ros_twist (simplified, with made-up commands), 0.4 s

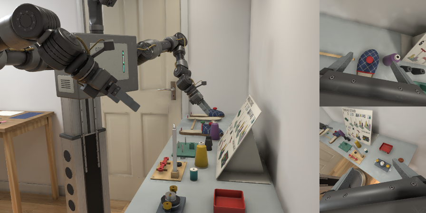R 555 -324 345, 22 71 -67, 94 -34 -5, 110. L 315 552 147, 58 28 -76, 43 -90 -1, 110. Base. Camera 1089 -825 464, -62 76 -18, 78 63 -3

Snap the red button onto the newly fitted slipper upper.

right_twist: {linear: {x: 0.000, y: 0.000, z: 0.000}, angular: {x: 0.00, y: 0.00, z: 0.00}}
right_gripper: {position: 0.110}
left_twist: {linear: {x: -0.039, y: -0.028, z: 0.038}, angular: {x: -0.05, y: 0.13, z: 0.00}}
left_gripper: {position: 0.110}
cmd_vel: {linear: {x: 0.000, y: 0.000}, angular: {z: 0.000}}
